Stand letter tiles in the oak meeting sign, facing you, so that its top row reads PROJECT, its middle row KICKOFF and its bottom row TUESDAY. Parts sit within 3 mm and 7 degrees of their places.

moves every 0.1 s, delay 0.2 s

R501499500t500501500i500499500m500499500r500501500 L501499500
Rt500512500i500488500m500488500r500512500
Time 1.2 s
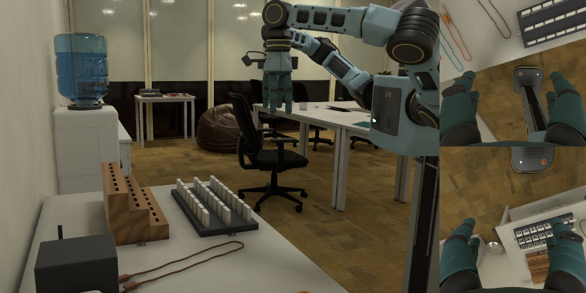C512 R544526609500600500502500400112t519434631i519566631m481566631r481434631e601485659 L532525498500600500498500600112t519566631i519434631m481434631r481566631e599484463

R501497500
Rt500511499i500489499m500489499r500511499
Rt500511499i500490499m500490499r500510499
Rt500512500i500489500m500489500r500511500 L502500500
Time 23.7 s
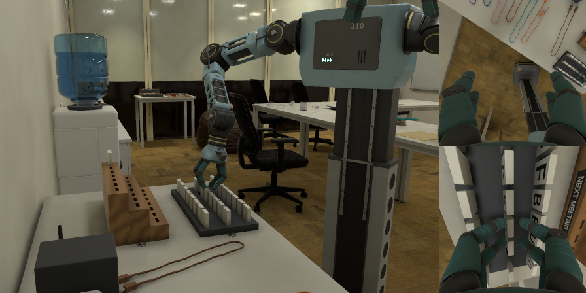C512 R487598560479597492408478468020t519482631i519518631m481518631r481482631e493496623 L570477428500600500423500564112t519566631i519434631m481434631r481566631e640436456

R501507500m500496500r500504500
R501504500500500501500t500504500i500496500m500496500r500504500
Ri500496500m500496500r500504500
Rt500499500i500499500m500501500r500499500
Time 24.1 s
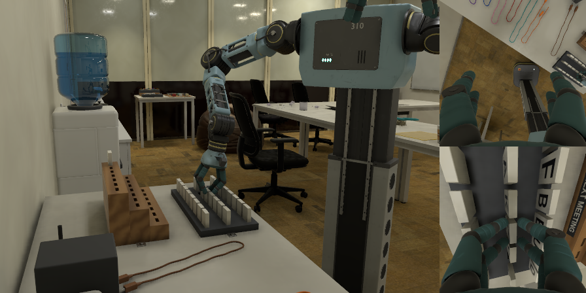C512 R487601560479598492408478468012t519486631i519514631m481514631r481486631e494498622 L570477428500600500423500564112t519566631i519434631m481434631r481566631e640436456

R501498501t500503498i500493497m500492497r500507497
R501490501t500509496i500484493m500483492r500516493
R500480500t500514494i500479489m500478489r500522489
R496469499i500481491
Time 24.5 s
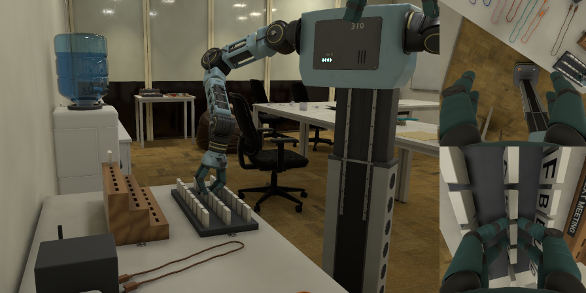C512 R487601560478597493408477468009t519487630i519512630m481512631r481488631e494498622 L570477428500600500423500564112t519566631i519434631m481434631r481566631e640436456

R491463497500500500500
R480459494
R469457491
R457456488500500499500
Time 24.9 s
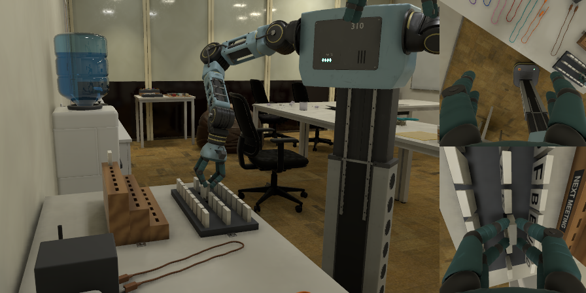C512 R484590559479597493408477468007t519488630i519511630m481511630r481488630e493490624 L570477428500600500423500564112t519566631i519434631m481434631r481566631e640436456

R448458487
R442460486501500498500
R438463485
R435466485
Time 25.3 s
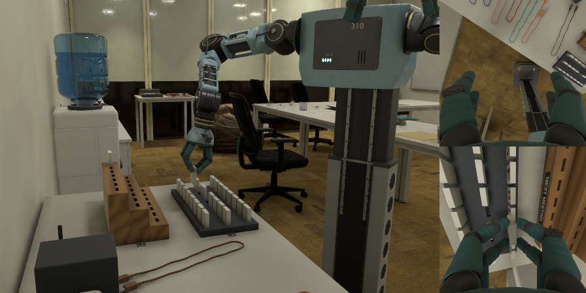C512 R469577555480598493408479468007t519488630i519511630m481511630r481488630e492484624 L570477428500600500423500564112t519566631i519434631m481434631r481566631e640436456

R434469485500500499500
R432473487e490519476
R431476489
R431480492500500500500
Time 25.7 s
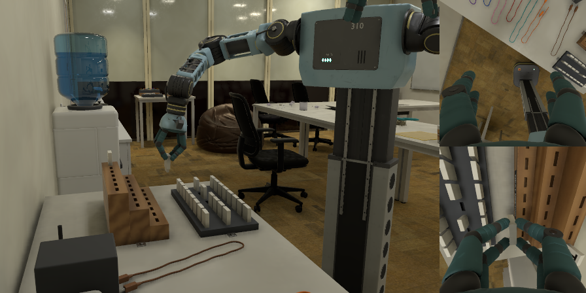C512 R450568551482598494407481468007t519488630i519511630m481511630r481488630e490489619 L570477428500600500423500564112t519566631i519434631m481434631r481566631e640436456

R433484495
R438490500501501500500
R444496504
R454504509501500500500
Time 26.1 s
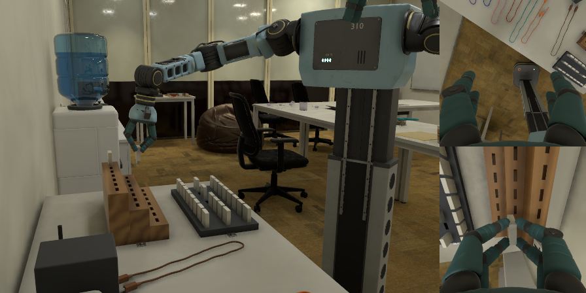C512 R427562548483598493407482468007t519489630i519511630m481511630r481488630e486495608 L570477428500600500423500564112t519566631i519434631m481434631r481566631e640436456

R464510512
R478512511
R490511507
R497508504
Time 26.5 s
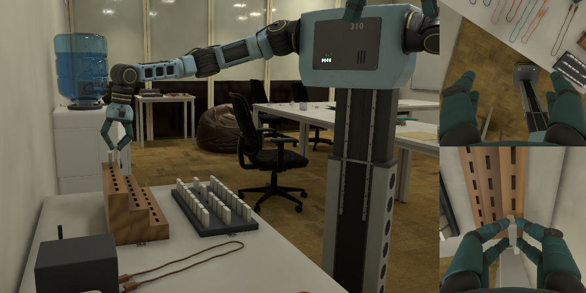C512 R412563551485599493407483468007t519489630i519511630m481511630r481488630e484498596 L570477428500600500423500564112t519566631i519434631m481434631r481566631e640436456

hold
hold
hold
hold
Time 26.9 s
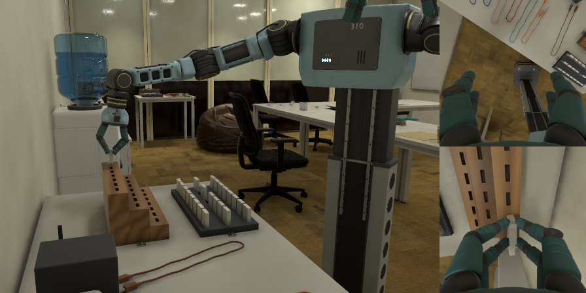C512 R410566552484598494407483468007t519489630i519511630m481511630r481488630e484499595 L570477428500600500423500564112t519566631i519434631m481434631r481566631e640436456

hold
hold
R503498500
hold
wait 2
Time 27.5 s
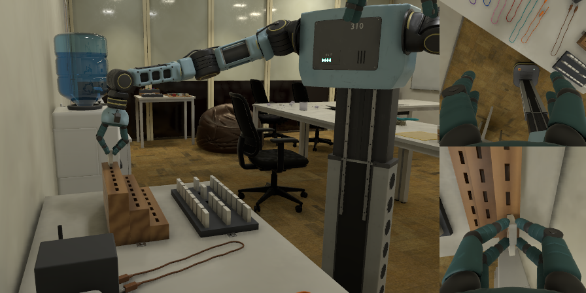C512 R410566552483598494407482468007t519489630i519511630m481511630r481488630e484499595 L570477428500600500423500564112t519566631i519434631m481434631r481566631e640436456

R502500501500500499500
R502501501501500498500
R502503500
R501503500m500481491
R501504500
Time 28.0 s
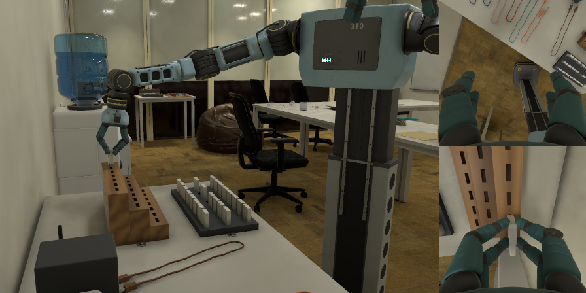C512 R410566552485599495407484468007t519489630i519511630m481511630r481488630e484499594 L570477428500600500423500564112t519566631i519434631m481434631r481566631e640436456

R501505501
R502507501
R502508500
hold
